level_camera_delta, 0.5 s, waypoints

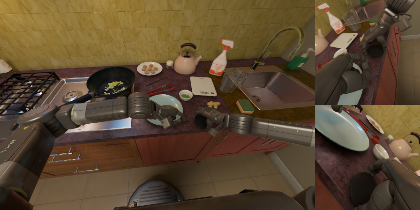R 249 537 360, -3 98 22, -43 -21 88, 80, tips 15 -3 124, 24 91 125, 6 92 125, -10 43 56, -22 42 51. L 70 449 273, 21 97 -12, -74 8 -67, 0, tips 33 -78 95, 29 -110 122, 6 -40 64, -10 -38 59, -22 -38 54. Base. Head -6 48. Camera 559, 0 75 67, 100 0 0

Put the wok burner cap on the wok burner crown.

R488474560481500496485t500516502i499492500m500493500r500500500l500500500 L434439527502480515500t500499501i500501500m500500500r500501500l500501500 B500500500
